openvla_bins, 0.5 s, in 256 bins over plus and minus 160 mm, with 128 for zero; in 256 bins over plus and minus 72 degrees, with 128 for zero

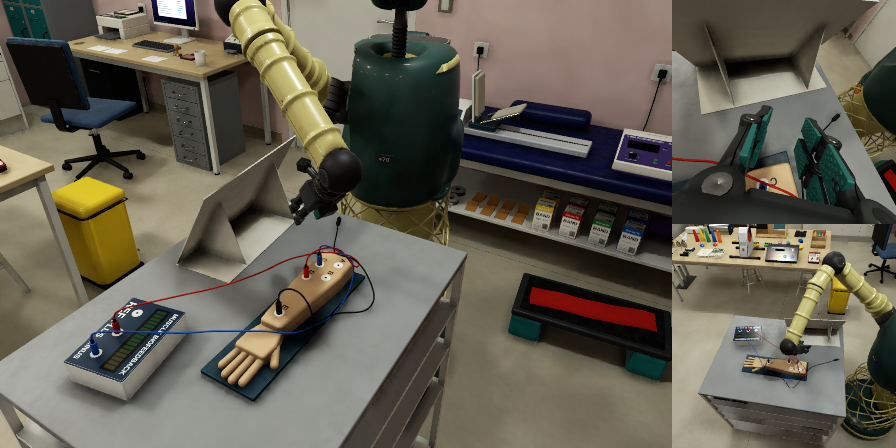R -69 -32 1206, -34 30 89, 87 -27 42, 41. Base. Camera 800, -1 -84 -54

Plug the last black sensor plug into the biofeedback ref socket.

179 115 231 158 128 146 93 128 128 128
